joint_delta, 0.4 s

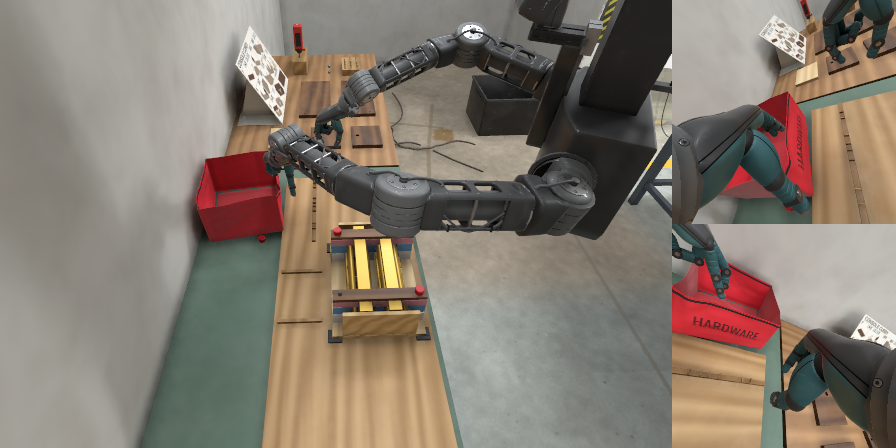R joints 103 14 -108 73 74 -58 62, 679 -6 969, 0 0 -100, 100 10 0, 21, tips 15 22 125, 15 72 125, 6 44 74, -10 40 66. L joints 101 38 -108 68 107 -46 -9, 711 220 963, 0 0 -100, -83 56 0, 96, tips 16 13 123, 24 -106 124, 6 -106 125, -10 -40 66. Torso joints 282. Base. Camera 163 974 1698, 32 -63 -70, -90 -44 -1

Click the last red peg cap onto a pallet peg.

R500499500499501499499500t500500500i500500500m500500500r500500500 L500501500501499501501500t499499500i500500500m500500500r500500500 B500500472
